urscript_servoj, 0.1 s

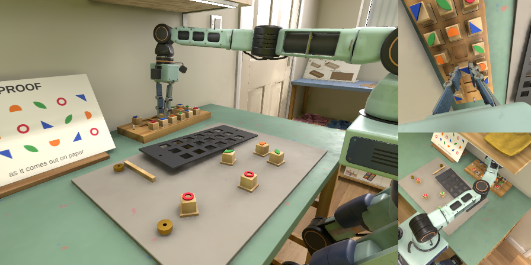R joints 12 88 94 41 -86 92 -64, 708 130 56, -1 10 -99, -100 -6 0, 25. Torso joints 316. Base. Camera 27 672 301, 63 -69 -36, -74 -67 0
servoj([0.2098, 1.5280, 1.6351, 0.7240, -1.4964, 1.5996, -1.1102])
rq_move(209)
set_torso([0.316])
set_base([0.000, 0.000, 0.0000])

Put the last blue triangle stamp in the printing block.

servoj([0.2087, 1.5318, 1.6316, 0.7224, -1.4965, 1.5950, -1.1114])
rq_move(229)
set_base([0.000, 0.000, -0.0001])
